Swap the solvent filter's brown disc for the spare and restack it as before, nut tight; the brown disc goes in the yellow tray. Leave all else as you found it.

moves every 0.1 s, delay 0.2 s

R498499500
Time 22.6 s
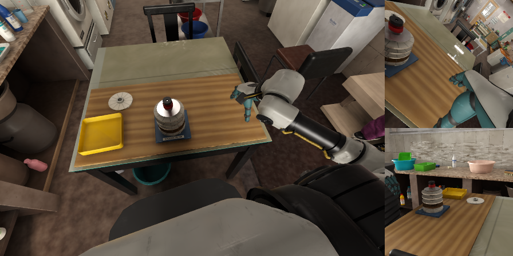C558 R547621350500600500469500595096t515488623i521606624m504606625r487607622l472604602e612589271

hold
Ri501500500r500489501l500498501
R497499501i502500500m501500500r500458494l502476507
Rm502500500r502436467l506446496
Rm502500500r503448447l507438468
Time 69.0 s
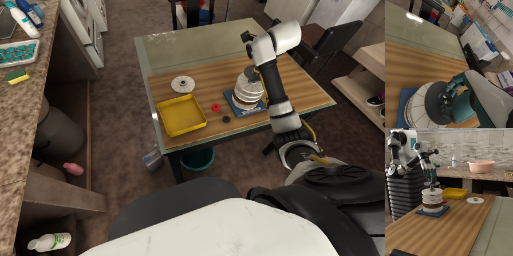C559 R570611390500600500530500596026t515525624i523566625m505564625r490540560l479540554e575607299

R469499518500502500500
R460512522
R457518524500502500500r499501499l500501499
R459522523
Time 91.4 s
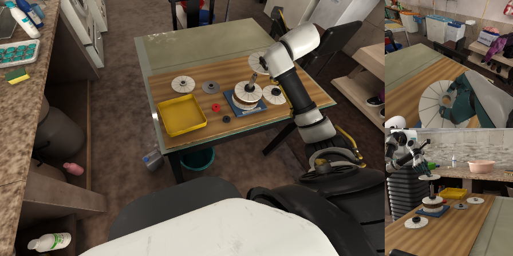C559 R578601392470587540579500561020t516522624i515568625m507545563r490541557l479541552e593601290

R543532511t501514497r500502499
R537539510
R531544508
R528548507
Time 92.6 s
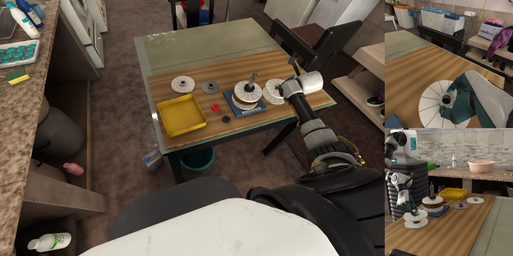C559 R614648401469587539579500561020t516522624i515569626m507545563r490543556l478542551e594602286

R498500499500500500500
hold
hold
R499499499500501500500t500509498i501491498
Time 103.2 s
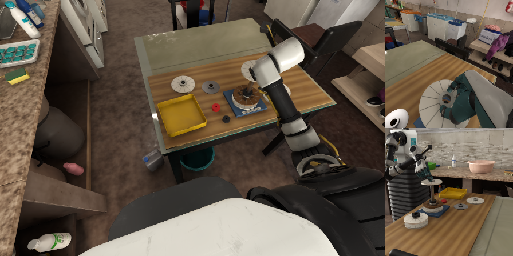C559 R570608389469587539579500561019t515523624i515570625m507544564r490541557l479541552e587608287

R529499517
R537511522
R542518522r500502499
R542522520
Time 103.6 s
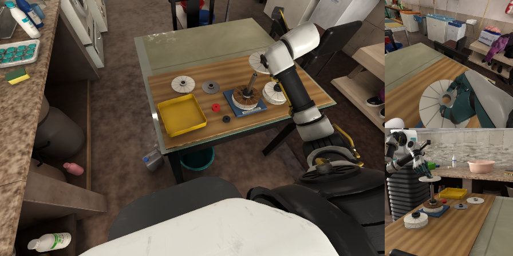C559 R579604395469587539579500561019t515523624i515570625m507545563r490542556l478542551e592601291

R541525516
R539529512
R538534507
R535539501
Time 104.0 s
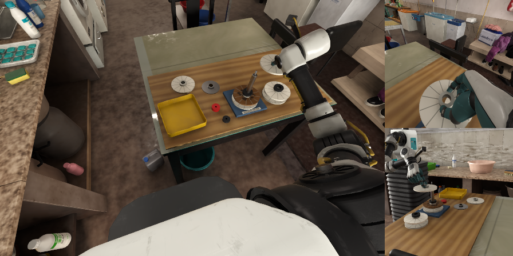C559 R596613403469587539579501562019t515523624i515570625m507545563r490543556l478542551e596596291

R531541495
R524542491
R517541490
R510535492
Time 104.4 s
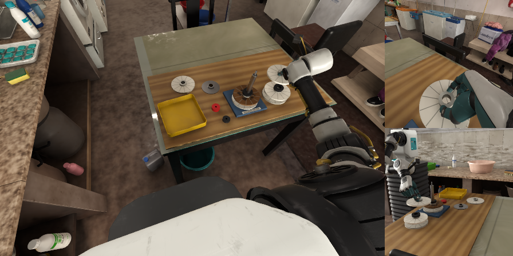C559 R609629404469587539579501562019t515523624i515570625m507545563r490543556l478542551e598596288

R504527495
R500516498
R499507499
hold
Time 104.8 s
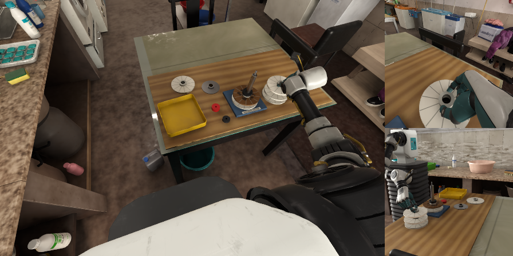C559 R613643401469587539579500562019t515523624i515570625m507545563r490543556l478542551e596600286

hold
R499498499500499500500t501510498i501491498
R499498499500498500500t500503500i500497500
R499497499t500499500i500501500
R499494499t500497500i500503500
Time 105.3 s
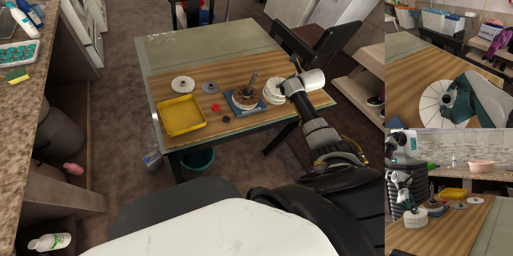C559 R613644402469587539579500562020t515523624i515570625m507545563r490543556l478542551e595601286

R499488499t500495500i500505500
R498482498t500485500i500514500m500499505r500498504l500498504
R494479492t500488500i500512500m500498507l500499503
R488478484i500508500m500498507r500498507l501498506
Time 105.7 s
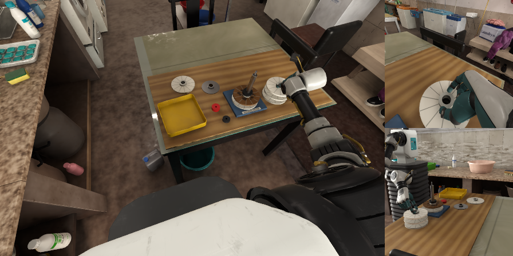C559 R613643402469587539578500563024t515520624i515574625m507545563r490543556l478542551e596600286

R478483473m500500506r500500504
R468489464500501500500m500500505r500500502l500500503
R461495460r500500502l500500502
R457497462r500500502l500500502
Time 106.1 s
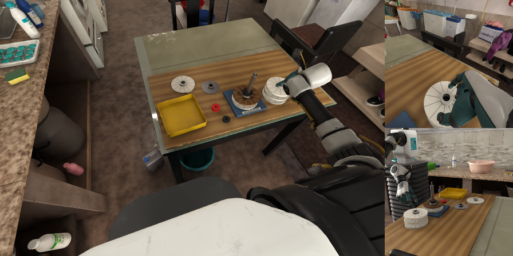C559 R610636398469587539578500563040t515509624i515585625m507543570r490541561l478540555e604595279

R454501468500500501500l501499502
R453504476r500500502
R457509490
R462512504r500499501
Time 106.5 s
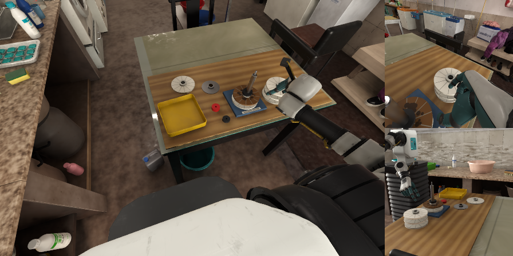C559 R593634382470587540579499562041t515508624i515585625m507543574r490541564l478539559e612588270

R465514518
R467514528
R474515527
R484517517
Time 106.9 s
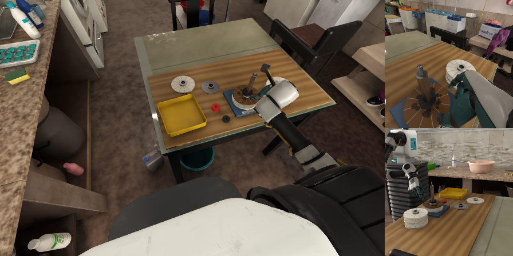C559 R577639382469586540579500562041t515508624i515585625m507543574r490540566l479539559e594611270

R494513507
R498506501
hold
hold
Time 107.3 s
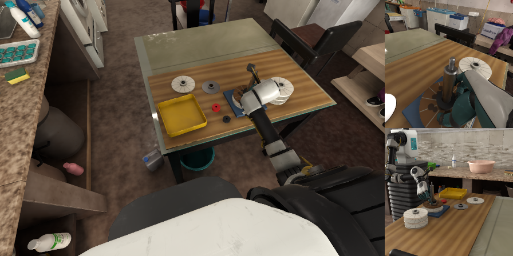C559 R570646389469587539579500562041t515508624i515585625m507543574r490540566l479539559e578619276

hold
Rt500508500i500492500
Rt500512500i500487500
Rt500512500i500488500
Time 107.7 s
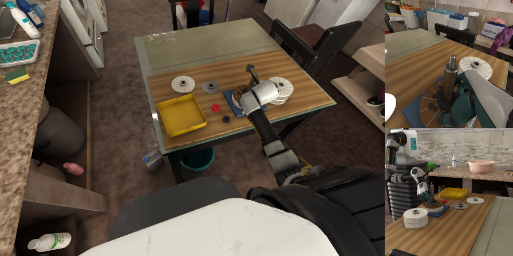C559 R570646390469587539579500562041t515508624i515585625m507543574r490540566l479539559e577619276

Rt500510500i500495500
Rt500498500i500499500
Rt501502499i501493499m500500499r500500499l500500499
Rt501507499i502487498m500500497r500500497l500500497
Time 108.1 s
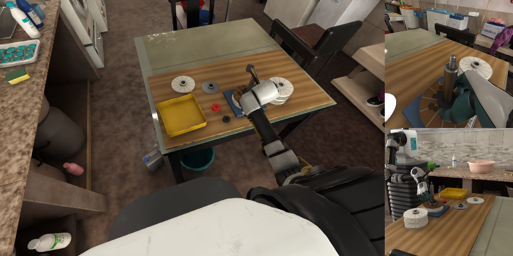C559 R570646390469586539579500562025t515519624i515575625m507543574r490540566l479539559e577619276

Rt501513498i502486497l501500497
R499495499m500500497r500500497
R499482499t500515497i501486497m500500497r500500497l501501497
R499468500m500500497
R499456500t500514498i501485497m500500497r500500497
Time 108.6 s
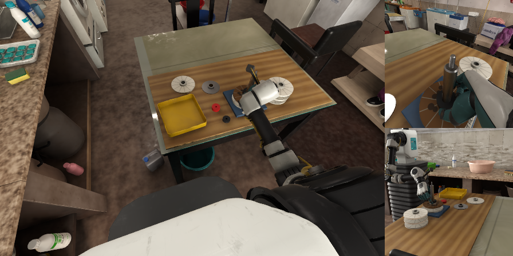C559 R570646389469587539579500562025t516518624i516573625m507544571r490540563l479539557e577619276

R499450499t501514498m500500497r500501497l500500498
R499447499
R499449499m500500497r500501498l500500498
R499449500
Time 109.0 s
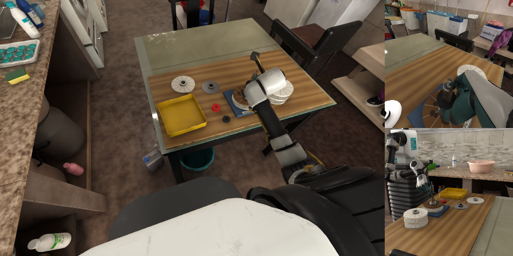C559 R570631390469586540579500561025t515518624i515573625m507544567r490540559l479540554e582615279

R501451500m500501498r499501498l500501499
R506463501
R515479504
R528498508m500501499r500502499l500501499
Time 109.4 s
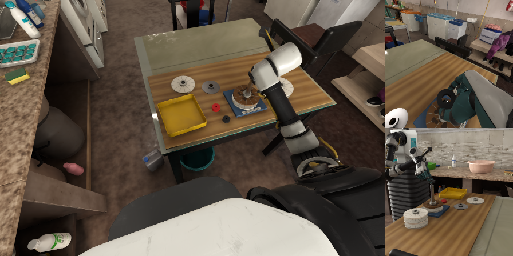C559 R570611390469586540579500562025t515518624i515572625m507544564r490541557l479540552e587608286

R540514510
R546523511
R548525512500501500500
R546528512
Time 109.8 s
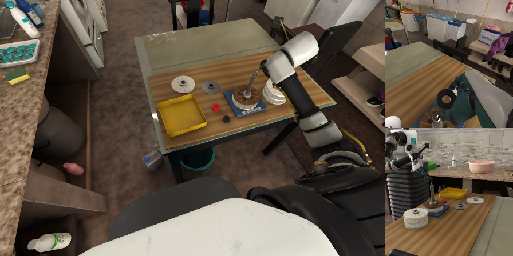C559 R581609393469587539579500562025t515518624i515572625m507545563r490543556l478541551e598599286

R544530511
R542534510
R538537509
R530540507
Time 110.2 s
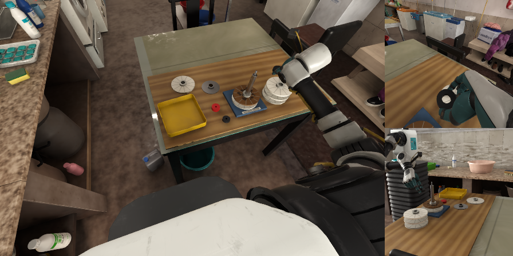C559 R597619397469587539579501561026t515518624i515572625m507545563r490543556l478542551e604593283

R520540505
R509532502
R501524500
R498512499
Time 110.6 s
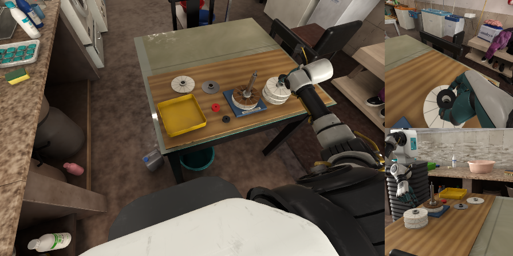C559 R613636401469587539579501561026t515518624i515572625m507545563r490543556l478542551e599597285

hold
hold
Ri502486498
R499498499500501500500t501507499i501493499
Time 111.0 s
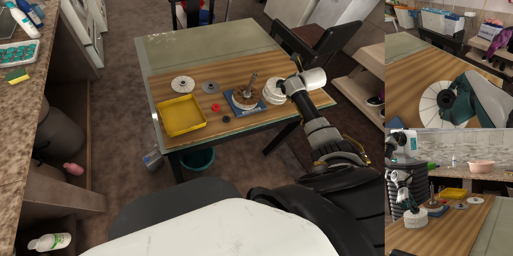C559 R613643401469587539579500561026t515518624i515572625m507545563r490543556l478542551e596601286

R499498499500502500500t500499500i500501500
R499497499t500497500i500502500
R499494499t500496500i500504500
R499488499t500490500i500511500m500499503r500498502l500499502
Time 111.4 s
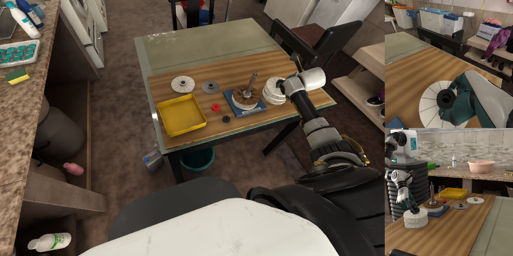C559 R613643401470587540580501560027t515517624i515574626m507545563r490543556l478542551e596601286

R499482498t500492500m500498507r500499504l500499503
R496476496m500498507r500498507l501498506
R491471493t500499500m500499507l500500504
R478475486500499500500m500500505r500500504l500500502
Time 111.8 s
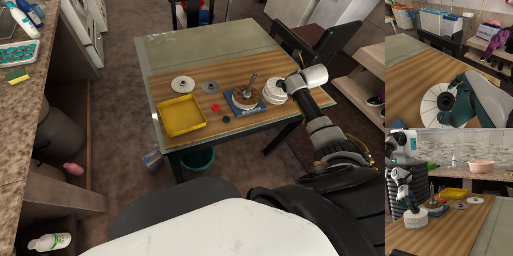C559 R613638401470587540580500560040t515509624i515584626m507544567r490542559l478541553e597599286

R466483478r500500502l500500502
R457495473500498500500r500500502
R454504471
R454513471r500500502l500500502
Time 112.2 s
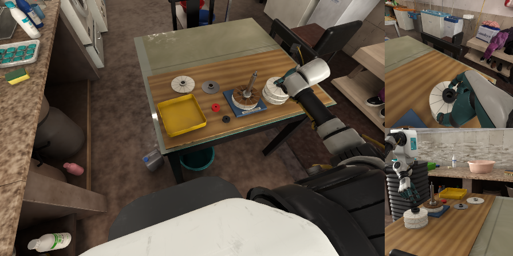C559 R604630395470587540580500560041t515508624i515585626m507543573r490541564l478540557e604595280

R455517473r500499501
R457519480r500499501l501500501
R458519488500500500500l501499501
R463518506
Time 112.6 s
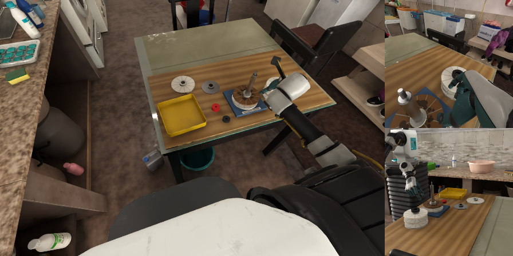C559 R586636384470587540579500561041t515508624i515585626m507543574r490541566l478540559e603601272

R468516521
R478517522
R487516513
R496510504
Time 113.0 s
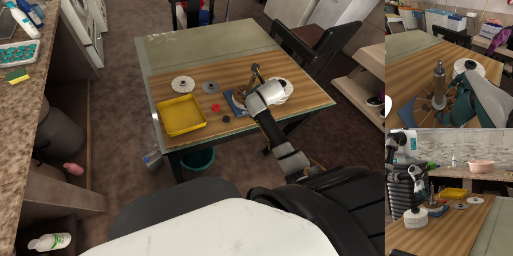C559 R572643388470587540579500561041t515508624i515585626m507543574r490540566l479539560e583617273

hold
R500499498
hold
hold
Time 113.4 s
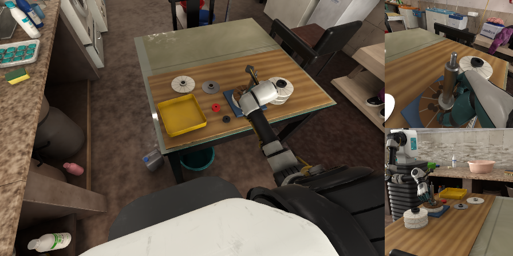C559 R570647390470587540579500561041t515508624i515585626m507543574r490540566l479539560e576620276

hold
hold
R500499500
hold
Rt499500500
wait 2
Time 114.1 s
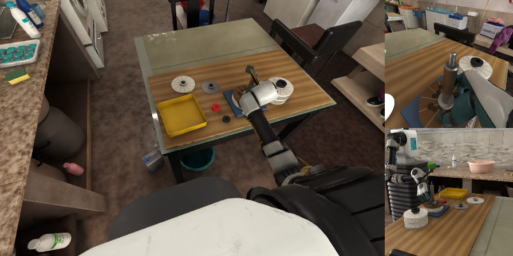C559 R571647390470587540579500561041t515508624i515585626m507543574r490540566l479539560e576620276

Rt499511500i500489500
hold
Rt500511500i500488500
Rt499510500i500493500
Rt499509500i500494500
Rt499504500i500497500
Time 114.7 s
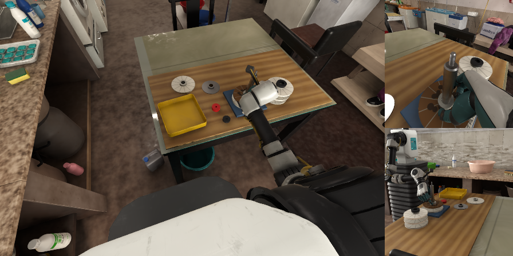C559 R571647390470587540579500561026t516517625i515574626m507543574r490540566l479539560e576620276

Rt500502499i501494499r500500499l500500499
Rt500507498i501489497m500500497r500500497l500500497
Rt500511497i502486496l501500497
Rt500512497m500500497r500500497
R499493499t500515497i501486497m500500497r500500497l501501497
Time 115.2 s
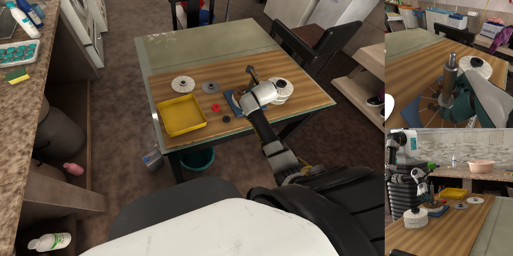C559 R571647390470587540579500561020t516521624i515569625m507543572r490540564l479539558e576620276

R499481499t499510498i500491498m500500497
R499467500t500506499i500495499m500500497r500500497
R499457500i501494499m500500497r500500497l500500498
R499453499m500500497r500501498l500501498
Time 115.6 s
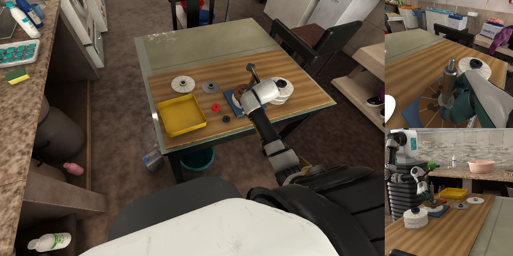C559 R571645390470587539579500561020t516521624i515568625m507543569r490540561l479540555e577619276

R499452499t500507499i501492499m500501498
R499454499t501509499i501490498m500501498r500501499l500501499
R499454500t501510498i502489497m500501498r499501498l500501499
R499454500t501512498i502488497
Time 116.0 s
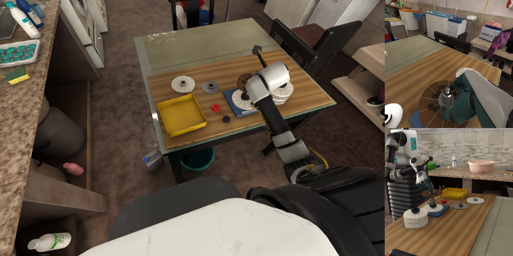C559 R571626390470587540579500561020t515521624i515569625m507544565r490541559l479541553e582614280

R499453499t501514497i502487497l500501499
R496457498500499500500t501515497r500501499
R491465497500497500500m500500499l500500499
R480475495500493500500r500501499
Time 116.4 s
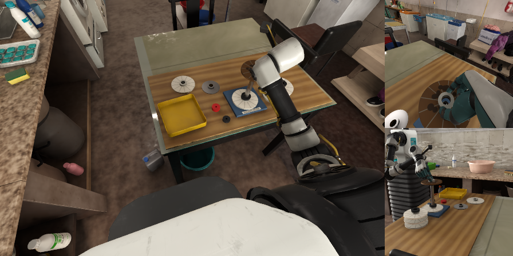C559 R571610390470587540579500561020t515521624i515568625m507545563r490541557l478542552e587608287

R466485491500488500500i502486496r500501499
R455493488500484500500
R449497486500482500500
R449500487500481500500
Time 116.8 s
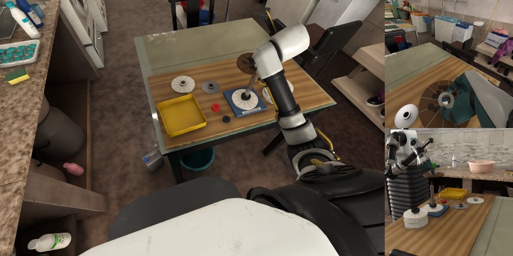C559 R561600387465587536572500570020t515521624i515568625m507545563r490543556l478542551e584607292

R450504487500481500500
R452509487500481500500
R453512487500481500500
R455516488500481500500
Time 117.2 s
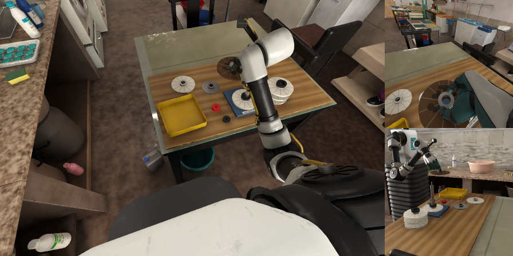C559 R541601382457587526551500586020t515521624i515568625m507545563r490543556l478542551e569615292

R456520488500481500500
R458525489500481501500
R459529489500481501500
R461533489500482500500
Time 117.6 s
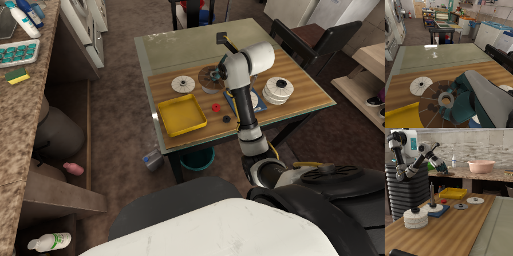C559 R523609377452587514527500596020t515521624i515568625m507545563r490543556l478542551e554621289

R463535490500482500500
R463538490500481500500
R464538491500481500500t502514497
R464539490500482500500
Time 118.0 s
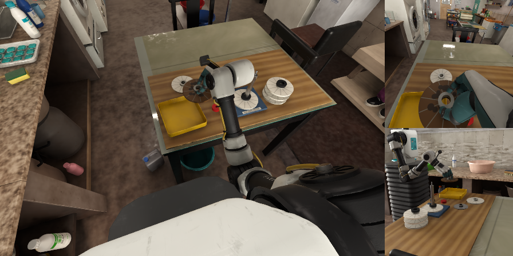C559 R508623372450587500501500600020t515521624i515568625m507545563r490543556l478542551e543625282

R465538490500482501500
R470537492500485501500
R481532495500491500500
R492521497500496500500
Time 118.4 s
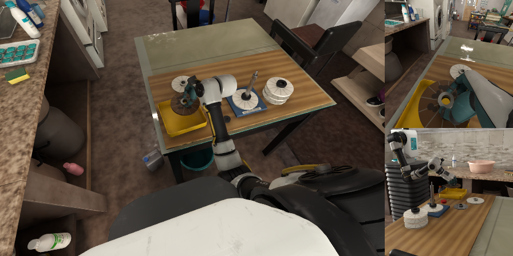C559 R493639368452587487475500597020t516521624i515568625m507545563r490543556l478542551e536626277

R498509498
hold
hold
hold
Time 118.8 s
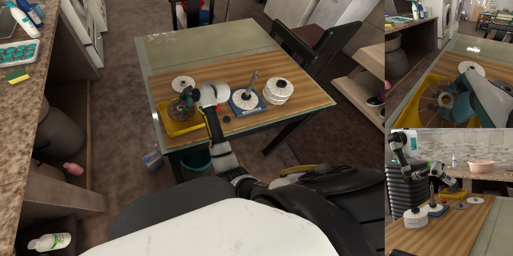C559 R490647368452587484469501595020t516521624i515568625m507545563r490543556l478542551e534626276

hold
R501511498
R503523498
R504528497
R503521498
